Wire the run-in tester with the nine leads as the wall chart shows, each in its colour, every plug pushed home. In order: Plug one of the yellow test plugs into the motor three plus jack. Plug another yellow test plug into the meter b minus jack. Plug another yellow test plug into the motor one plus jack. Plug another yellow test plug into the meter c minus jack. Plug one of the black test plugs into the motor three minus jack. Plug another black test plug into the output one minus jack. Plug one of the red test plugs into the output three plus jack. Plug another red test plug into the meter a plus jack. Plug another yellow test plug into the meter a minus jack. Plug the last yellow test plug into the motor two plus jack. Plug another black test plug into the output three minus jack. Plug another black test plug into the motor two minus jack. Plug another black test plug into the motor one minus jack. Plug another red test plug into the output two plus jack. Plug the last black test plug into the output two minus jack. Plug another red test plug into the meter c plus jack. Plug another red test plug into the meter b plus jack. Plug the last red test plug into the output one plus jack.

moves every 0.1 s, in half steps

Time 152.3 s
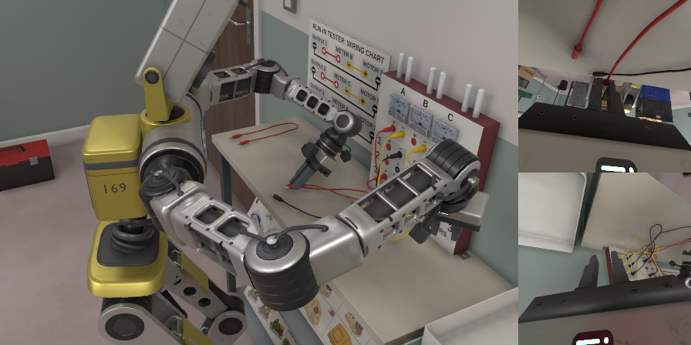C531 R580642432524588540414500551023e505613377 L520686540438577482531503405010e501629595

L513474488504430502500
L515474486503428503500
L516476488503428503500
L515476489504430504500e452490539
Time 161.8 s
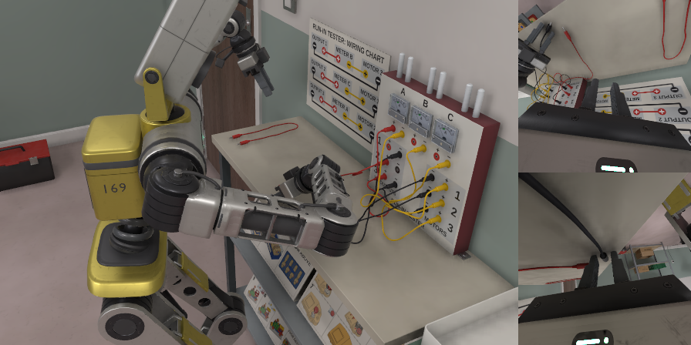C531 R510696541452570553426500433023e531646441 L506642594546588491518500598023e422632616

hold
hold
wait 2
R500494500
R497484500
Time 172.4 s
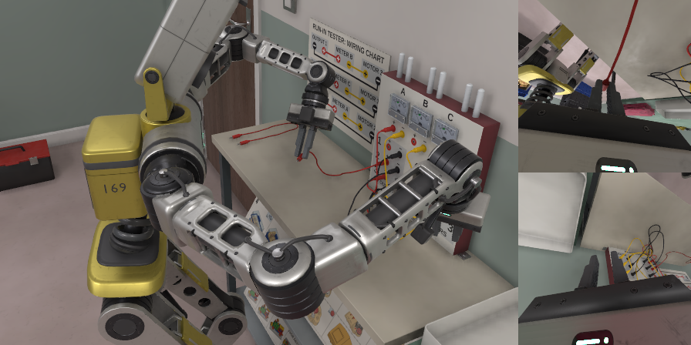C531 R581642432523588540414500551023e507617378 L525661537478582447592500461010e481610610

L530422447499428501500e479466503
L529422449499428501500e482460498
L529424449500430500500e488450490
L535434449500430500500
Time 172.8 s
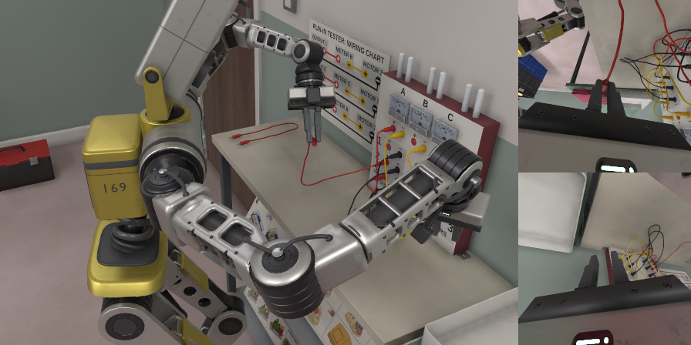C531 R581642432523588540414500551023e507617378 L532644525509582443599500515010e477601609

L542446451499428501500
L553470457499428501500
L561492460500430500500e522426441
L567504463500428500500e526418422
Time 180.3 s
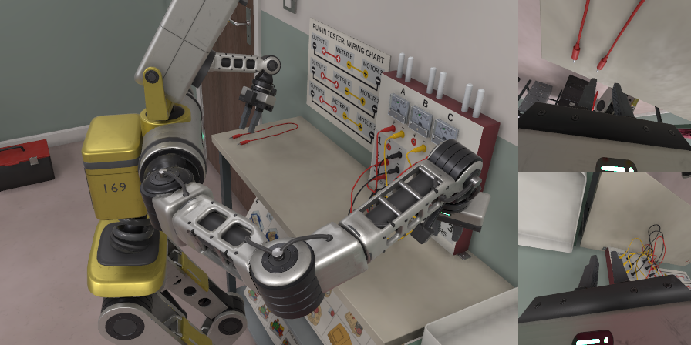C531 R581642432524588540414500551023e507617378 L486685621464586464569499428029e438626620

hold
hold
hold
hold
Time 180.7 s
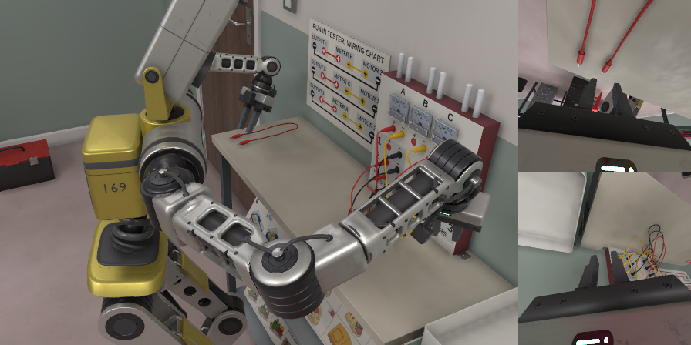C531 R581642432524588540414500551023e507617378 L486686622462586466567500426029e438626620

L500510500
L499522501
L497532503
L497536503500502500500
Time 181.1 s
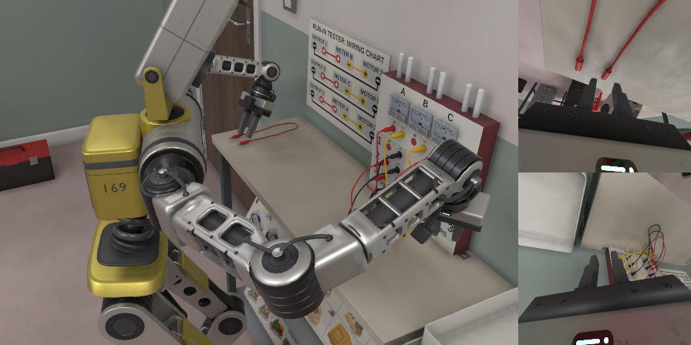C531 R581642432524588540414500551023e507617378 L485691622462586466567500426029e439626620

L499534501
L500528500
L500520500
L500514500
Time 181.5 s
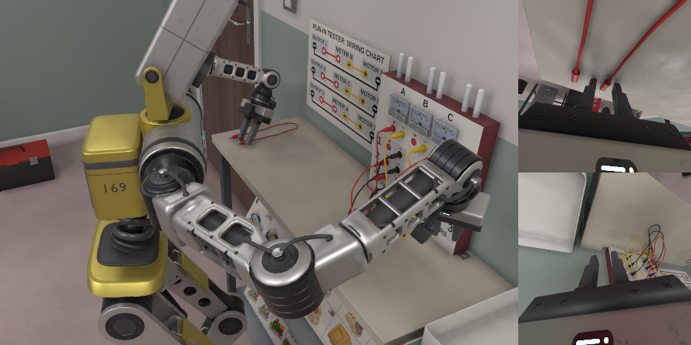C531 R581642432524588540414500551023e507617378 L485697622462586466567500425029e441626620

hold
hold
L500504500501500499471
hold
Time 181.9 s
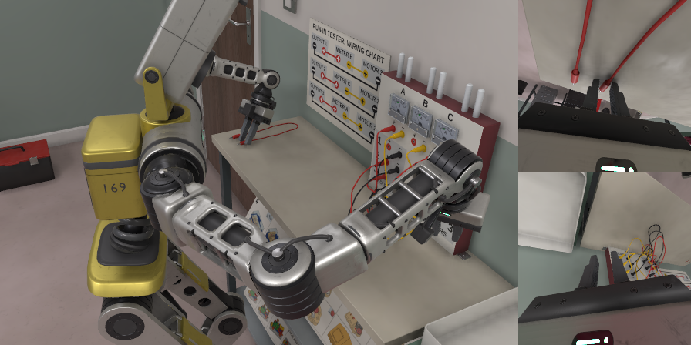C531 R581642432524588540414500551023e507617378 L485697622463587467567500425011e441626620

L499504501500500500500
L499504501
hold
hold
L499496501
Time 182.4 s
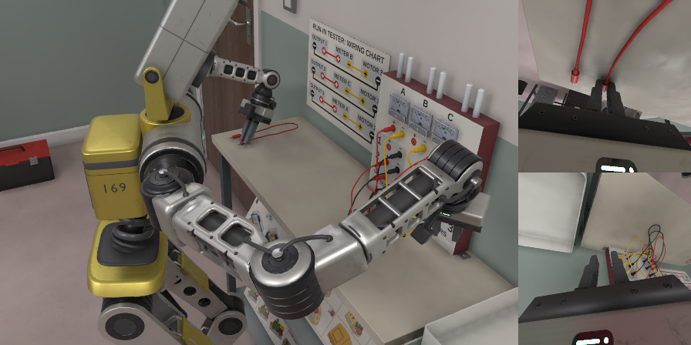C531 R581642432524588540414500551023e507617378 L485697622462586466567500425010e441626620

L500484500500498500500
L509466489500492500500
L516452477500484500500
L533448456500468500500
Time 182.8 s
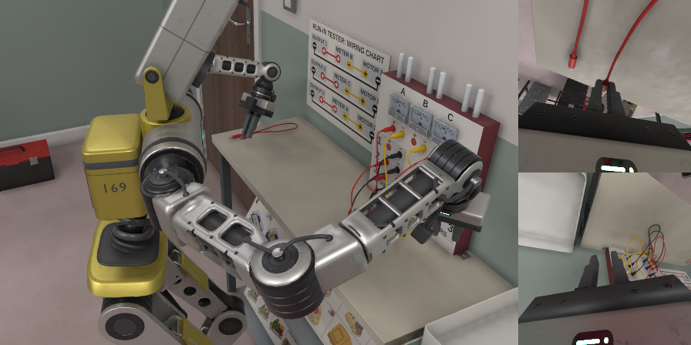C531 R581642432524588540414500551023e507617378 L488689619466587463574500432010e439626620

L549448435500452500500
L560450423499442501500
L563450418499438501500
L564450416500436500500
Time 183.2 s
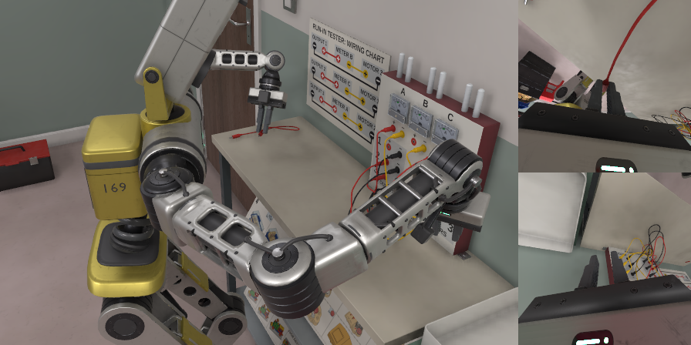C531 R581642432523588540414500551023e507617378 L501678602484587453595501470010e439625620

L566450415499436499500
L566450415499436499500
L566450415499436499500
L566450415499436499500
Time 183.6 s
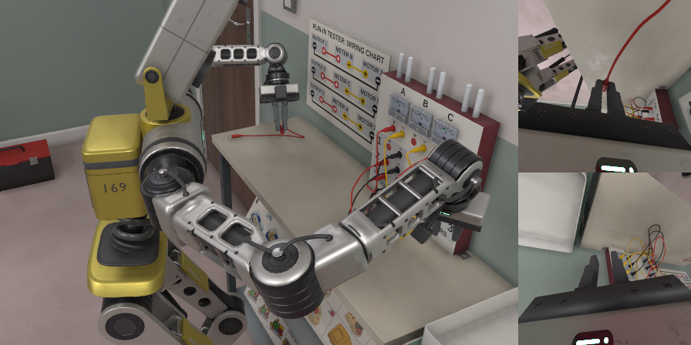C531 R581642432523588540414500551023e507617378 L516666583509587451598500518010e439624620

L566450415499436499500
L567450416500436500500
L567450416500436500500
L566450415499436499500e571456491
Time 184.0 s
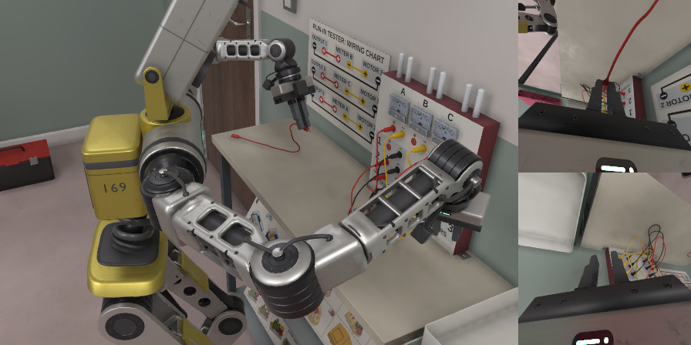C531 R581642432524588540414500551023e507617378 L531655565531587461578500562010e449620620

L566450415499436499500e583440483
L564450416499436499500e596428468
L564452416499436501500
L566458415497434500500
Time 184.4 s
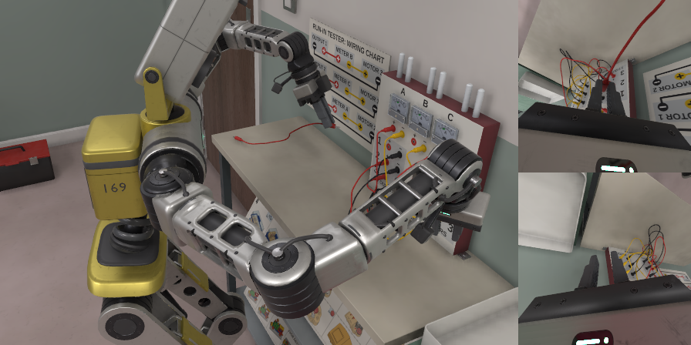C531 R581642432524588540414500551023e507617378 L545645546545587480540500592010e470605613

L569466412499432499500
L569476409500432500500e611422384
L570484408500432500500e601434368
L570494414500434497500e589458361
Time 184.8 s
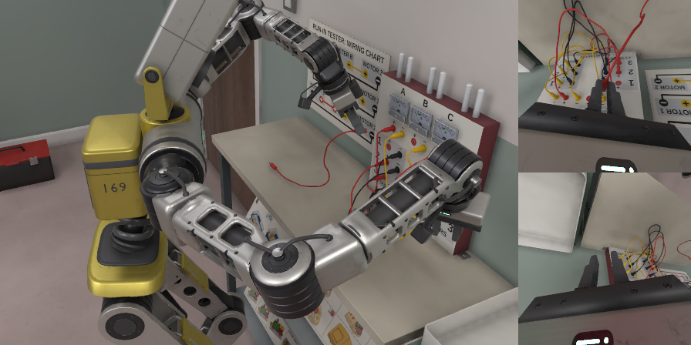C531 R581642432524588540414500551023e507617378 L561640526549587505489500599010e495588589

L568504423499438499500e573480361
L563518447500452500500
L558526474500470500500
L554526502499486499500
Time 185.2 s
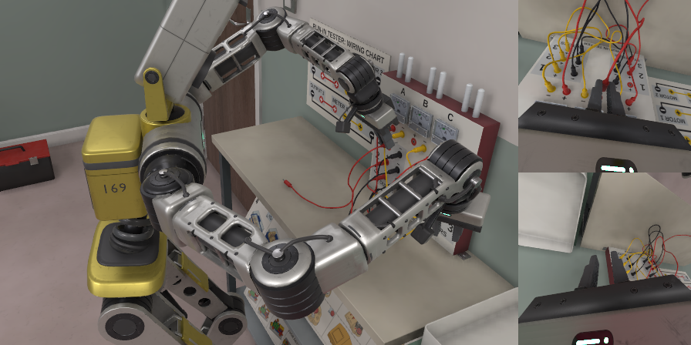C531 R581642432524588540414500551023e507617378 L575644516545587521459500591010e508588565

L550516519
L542508521
L535504517
L529502514
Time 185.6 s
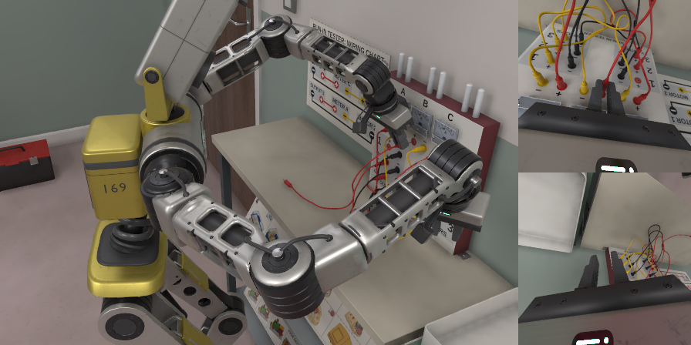C531 R581642432524588540414500551023e507617378 L584645521545587520459500591010e511592563

L521500511
L514498506
L514498506
hold
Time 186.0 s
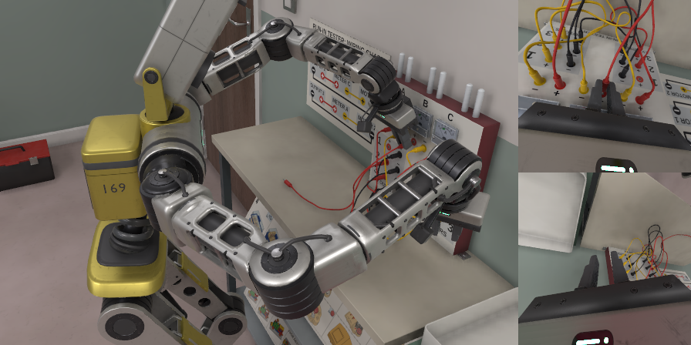C531 R581642432524588540414500551023e507617378 L585646521544588520459500591011e512594563

L511496506
hold
hold
L517494509500500494500
L525494515502500493500e499496499
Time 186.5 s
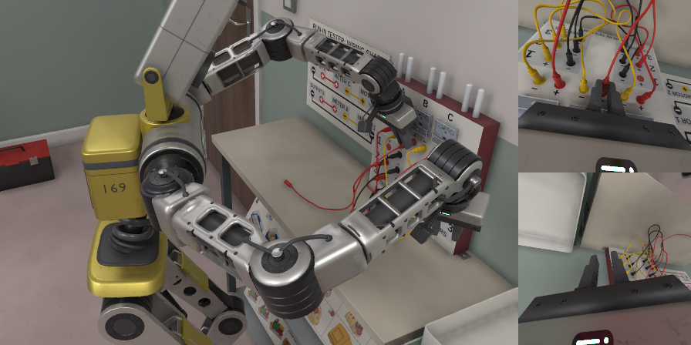C531 R580642432524588540414500551023e507617378 L586646522545587520459500591011e512594563

L528496518503500492500
L532496520505498490500
L530496521
L521500516502498493500
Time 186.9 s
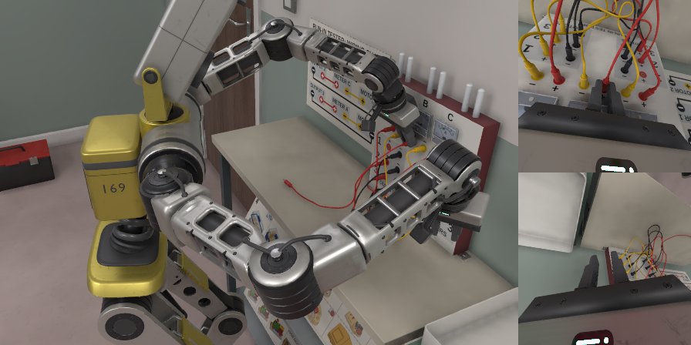C531 R580642432524588540414500551023e507617378 L588645523546587521459500591011e512593562

hold
hold
R495506515500496500500 L518500513503498494513
R484508536501492499500 L514500512502498496500
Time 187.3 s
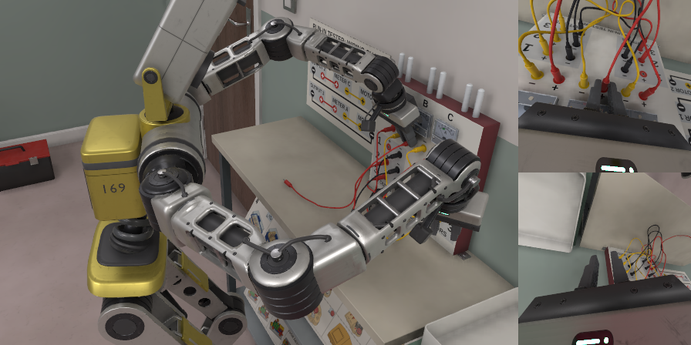C531 R580643433523588541413500549023e507617378 L589645523547586521459500591023e512593562

R468512562503486500500 L505502509501500499500
R456516585504482499500e501500501 L500502506500500500500
R447518598504478499500 L492496500
R442518602504476499500 L479490492499500501500
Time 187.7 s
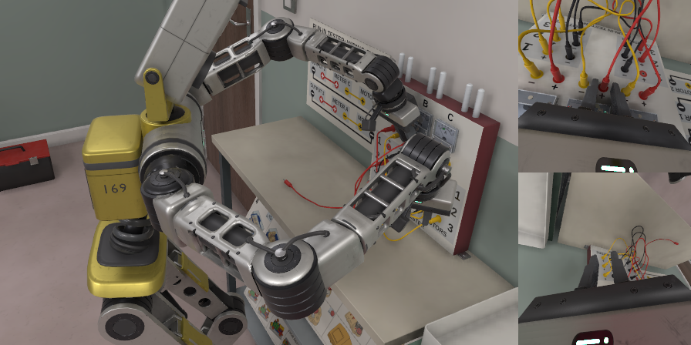C531 R570646450518587546407500538023e508618379 L588645523546586521459500591024e512593562

R441518601504476499500 L464482484
R441518601507476499500 L451480483
R442518602507476499500 L437484493500504500500e478470526
R442520602506476500500 L427488513500508500500e468470548
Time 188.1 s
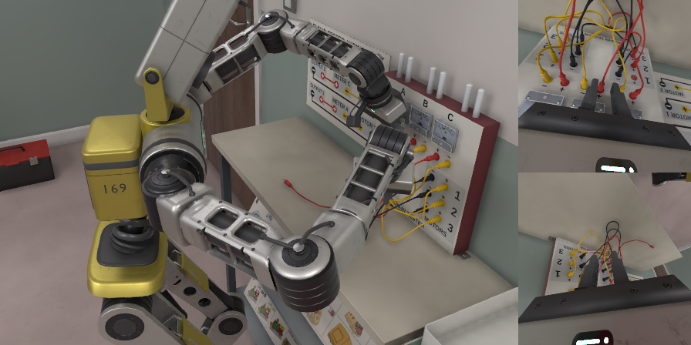C531 R557650473510585552402500520023e514620384 L577641520546586519461500592024e508588566

R441520604506476500500 L422494545500512503500e457480578
R441520604506476500500 L422498572500516503500e444494601
R441518601506476500500 L422502589500520503500e429506612
R441518601506476500500 L420504596500520503500e418518614
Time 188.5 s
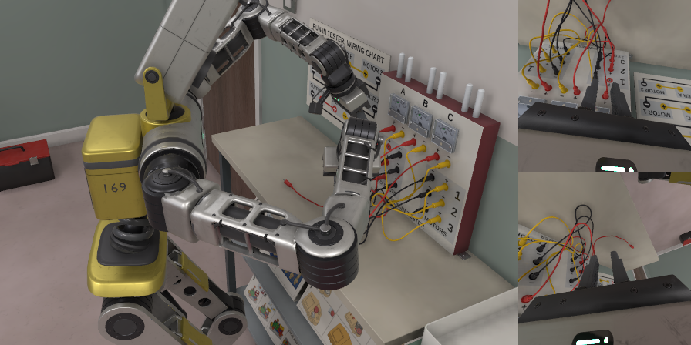C531 R543654495500583556400499502023e523621396 L560640533548587514472500596024e495586587

R442518602506476500500 L420504596500520503500e408532610
R442518602506476500500 L420504596500520503500e398544602
R442518602506476500500 L420504596500520503500e389556592
R441518601506476500500 L420504596500522503500
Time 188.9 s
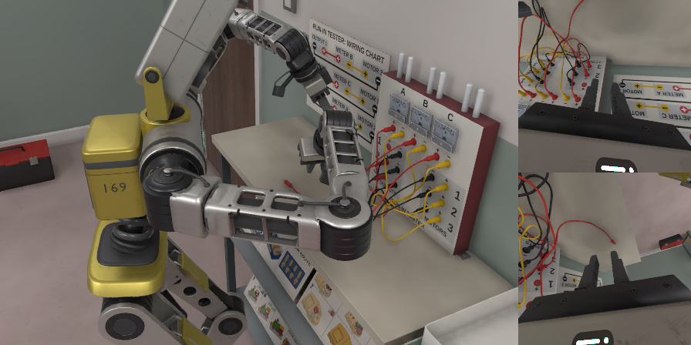C531 R530658518489581558402499483023e532623415 L542641554549587506487501599024e473596609

R441520601506478500500 L420506596500522503500
R444520601506478500500e513514597 L420504596501520501500
R444518601507476502500e506510601 L420504596503520503500
R447522598506478503500 L420504596501520504500
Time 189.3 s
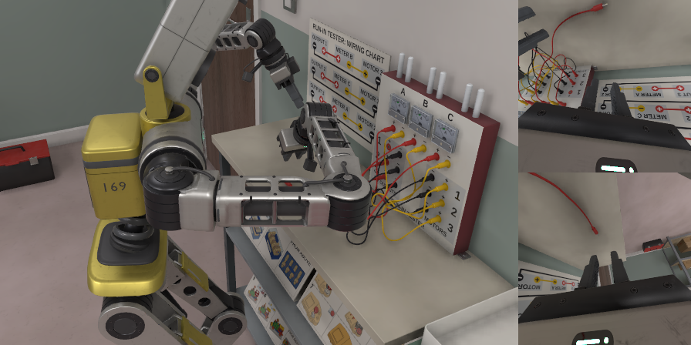C531 R517663541478578558406499465023e534626437 L524641575548587498503500600024e445617620

R467536585504482502500 L423504593500520503500
R489552567503486500500 L430504586501518501500
R515572546503492500500 L445504564503514503500
R534582531 L466502543501510504500
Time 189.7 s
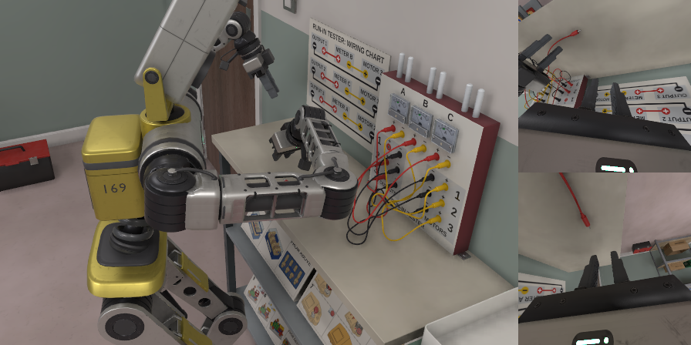C531 R513674556471577557411499455023e532635453 L509642592547588492516500599024e428636617

R535568517 L484502521
R524544508
R513522502
L501500501500500500500
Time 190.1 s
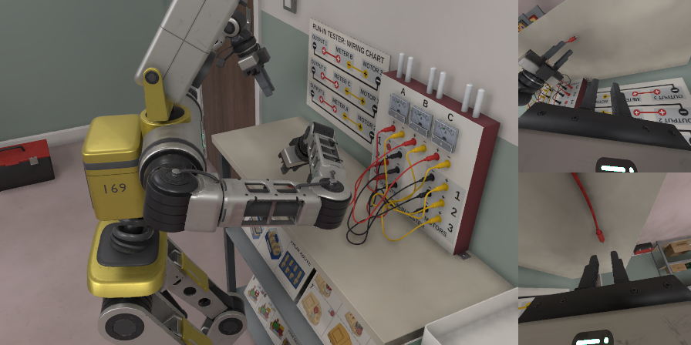C531 R518685559471576557411499455023e529641455 L507642594546589491518501598024e427637616

hold
R501500499
hold
hold
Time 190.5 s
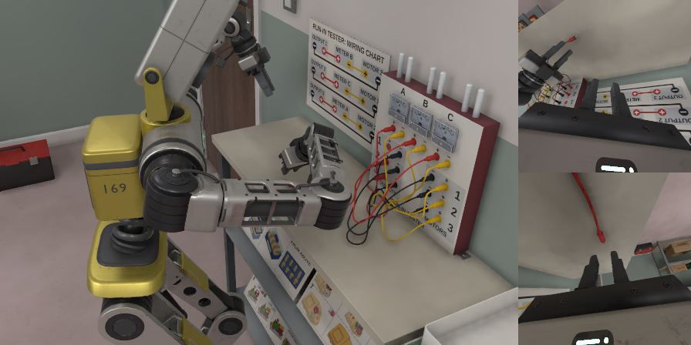C531 R518685559471577557411500455023e530641455 L507642595546588491518501598024e427637616

hold
R500510500
R500520503500498500500
R498532504500496500500e494512508
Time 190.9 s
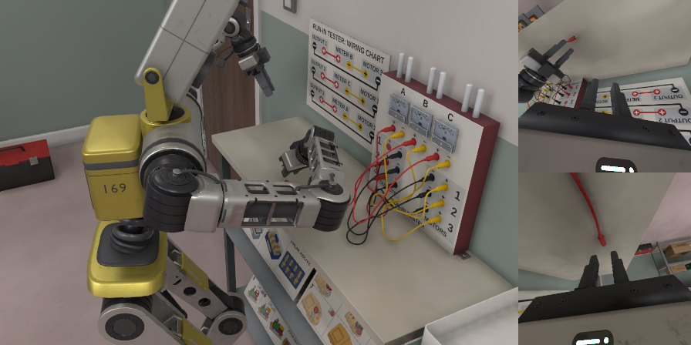C531 R518688559470577557411500454023e529643456 L507642595546588491518501598024e427637616

R497538503500496500500e493514507 Le506506500
R500534500
R500528500
R500520500
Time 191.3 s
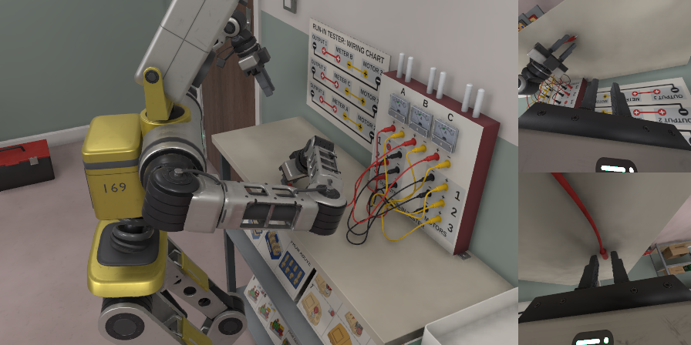C531 R518695559469577557412500453023e528646457 L507642595546588491518501598024e427638616

R500514500
R500508500
hold
hold
R500502500500500500477
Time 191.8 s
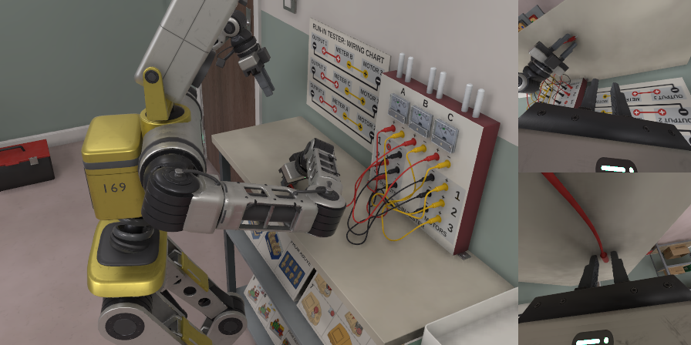C531 R518696559470576557412500453023e527647457 L507642595546588491518501598024e427638616

hold
hold
hold
hold
hold
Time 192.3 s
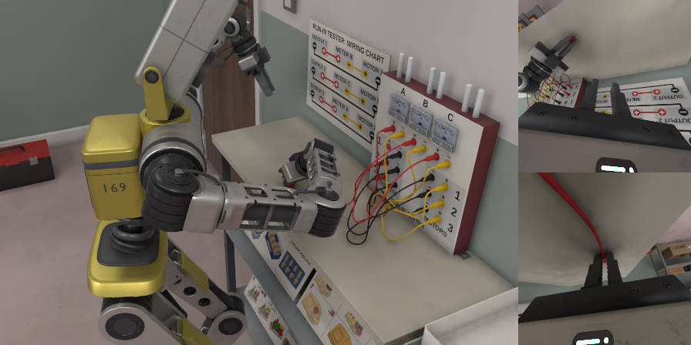C531 R518696559470576557412500453010e527647457 L507642595546588491518501598024e427638616

R500494500
R501480499
R496458493500506500500
R489438483500514500500
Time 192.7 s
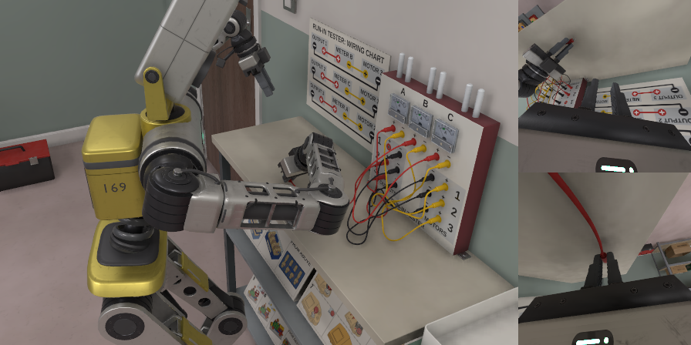C531 R517690558472577558410500456010e529645455 L507642595546588491518501598024e427638616

R481420468500526500500e526436451
R474410454499536501500e525424442
R477408445499544501500e518422443
R488412446499550501500e512424448
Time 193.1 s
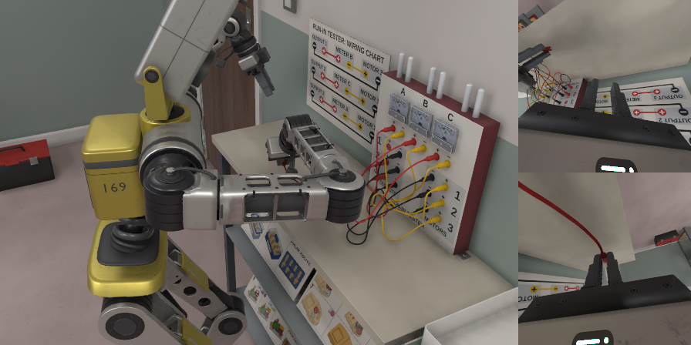C531 R513670548490577563401500484010e534629444 L507642595546588491518501598024e427638616

R519426455500558503500
R554438464500564500500
R578446469500570500500
R590450474499572501500
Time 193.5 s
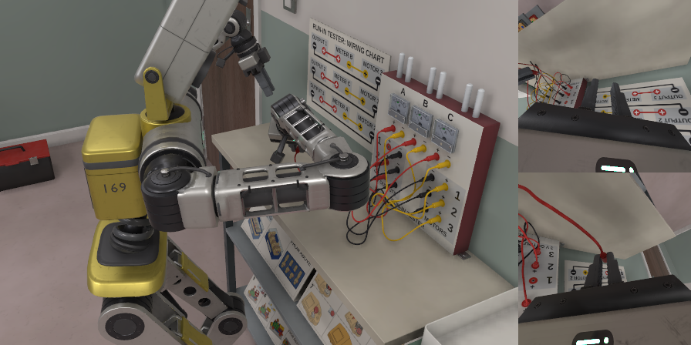C531 R526657540521577561406500533010e534617437 L507642595546588491518501598024e427638616

R596454474499572501500
R596454474500572500500e492456515
R594456475500572500500e491456525
R590464477499568499500
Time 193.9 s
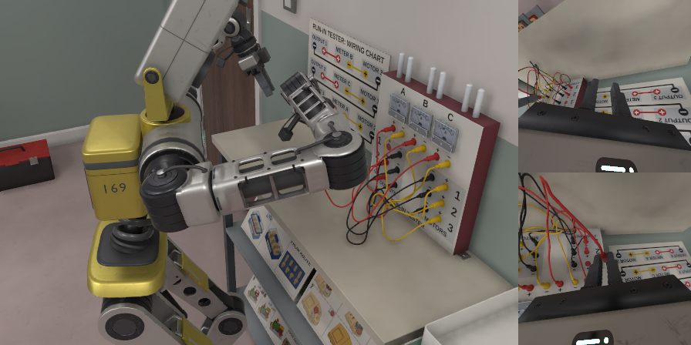C531 R547647534549577541437499578010e533608440 L507642595546588491518501598024e427638616

R583492486499554499500
R575524496500538500500
R565552508500522500500 L500500500
R556568519
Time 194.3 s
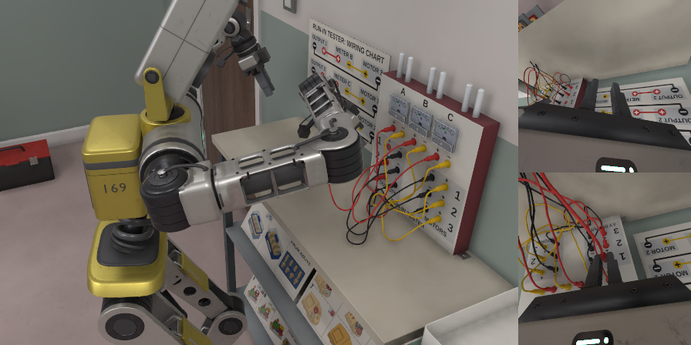C531 R563653535558577526459500591010e532610447 L507642595546588491518501598024e427638616

R551552523e500526524
R549528523
R542512521
R536506518
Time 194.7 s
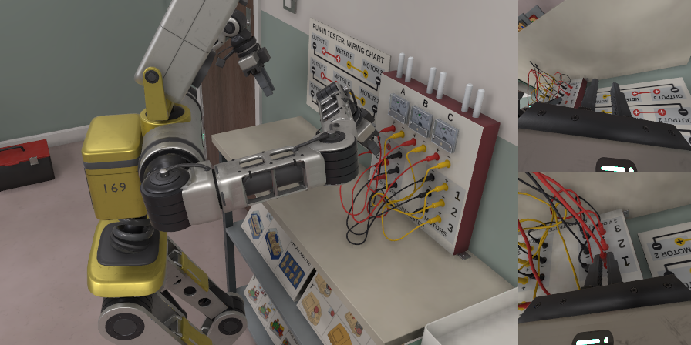C531 R573659540558577526459500591010e532615453 L507642595546588491518501598024e427638616

R528500512
R521500511
R515500508
R514502506501500499500
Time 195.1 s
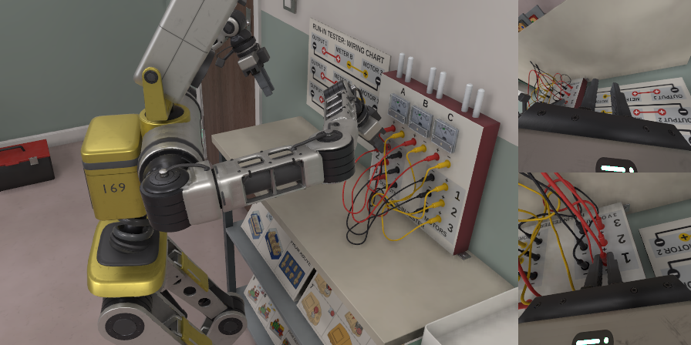C531 R577659541558577526459500591010e531616456 L506642595546588491518501598024e427638616

hold
hold
R504502502
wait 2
R513502505500500497500
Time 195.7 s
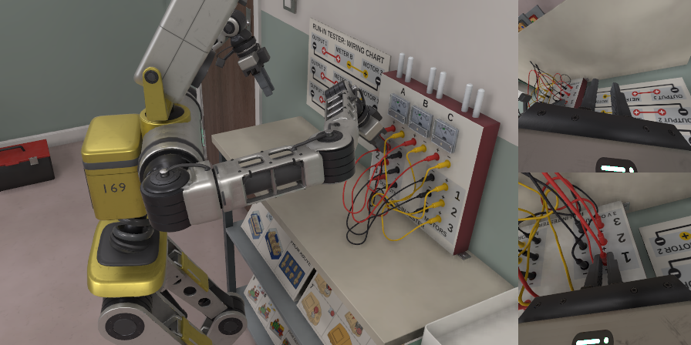C531 R577659542558577527459500591010e531616456 L507642595546588491518501598024e427638616

R524502508502500496500
R528502510503498494500
R529502508503498494500
R525500507
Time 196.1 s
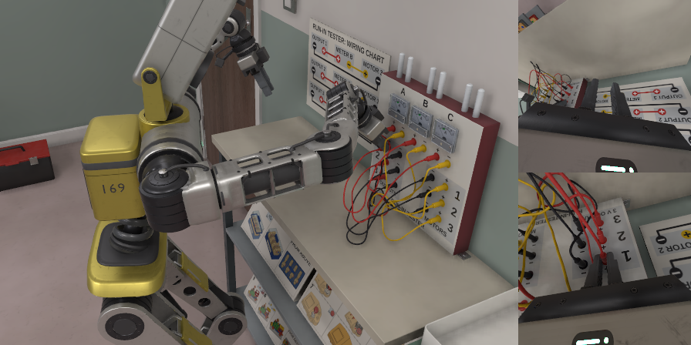C531 R579659542559576527458500591010e531617457 L506642594546588491518500598024e427638616

hold
R525500507503500494500
hold
R525500507503500494513
R522500507
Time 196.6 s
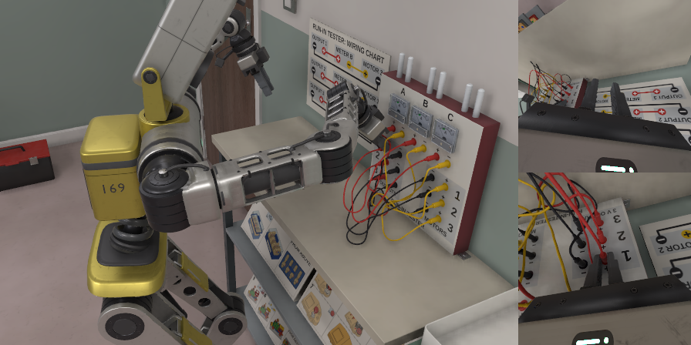C531 R580658543560575527458500591022e531617458 L506642594546588491518500598024e427638616

R511506503
R506506500500498500500
R499506499500498503500
R490500495498498504500
